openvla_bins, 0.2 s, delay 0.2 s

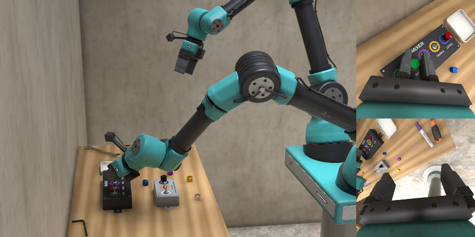R 23 -178 2171, -33 93 15, 30 -5 95, 94. L -201 173 1851, -59 42 69, 64 -27 72, 19. Camera 839, -1 -95 -32

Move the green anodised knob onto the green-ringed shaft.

128 128 128 128 128 128 255 128 128 126 120 109 109 1
